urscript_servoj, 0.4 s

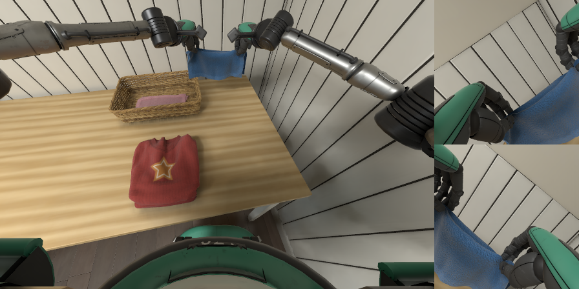R joints 85 31 -75 77 37 -41 49, 736 -83 248, 47 15 -87, 85 19 49, 2, tips 16 44 122, 18 61 126, 4 61 126, -13 52 122, -28 55 109. L joints 107 31 -108 76 43 -31 70, 740 84 253, 47 -14 -87, -85 18 -49, 1, tips 17 -46 121, 20 -63 126, 4 -60 125, -12 -54 122, -27 -56 109. Torso joints 257. Base. Head 0 49. Camera 125 0 499, 57 0 -82, 0 -100 0
servoj([1.4882, 0.5497, -1.3061, 1.3393, 0.6479, -0.7179, 0.8495]) # right
rq_move(249) # right
set_thumb([0.016, 0.044, 0.122]) # right
set_index([0.018, 0.061, 0.126]) # right
set_middle([0.004, 0.061, 0.126]) # right
set_ring([-0.013, 0.052, 0.122]) # right
set_little([-0.028, 0.055, 0.109]) # right
servoj([1.8708, 0.5360, -1.8785, 1.3283, 0.7431, -0.5405, 1.2251]) # left
rq_move(253) # left
set_thumb([0.017, -0.046, 0.121]) # left
set_index([0.020, -0.063, 0.126]) # left
set_middle([0.004, -0.060, 0.125]) # left
set_ring([-0.012, -0.054, 0.122]) # left
set_little([-0.027, -0.056, 0.109]) # left
set_torso([0.257])
set_base([0.000, 0.000, 0.0000])
set_head([-0.0009, 0.8493])

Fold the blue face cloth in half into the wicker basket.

servoj([1.4859, 0.5545, -1.3053, 1.3451, 0.6448, -0.7181, 0.8519]) # right
rq_move(255) # right
set_thumb([0.019, 0.070, 0.107]) # right
set_index([0.020, 0.040, 0.118]) # right
set_middle([0.005, 0.049, 0.120]) # right
servoj([1.8705, 0.5362, -1.8781, 1.3288, 0.7415, -0.5408, 1.2261]) # left
rq_move(255) # left
set_thumb([0.019, -0.070, 0.108]) # left
set_index([0.020, -0.040, 0.117]) # left
set_middle([0.004, -0.050, 0.121]) # left
set_base([0.000, 0.000, -0.0004])
set_head([-0.0009, 0.8478])
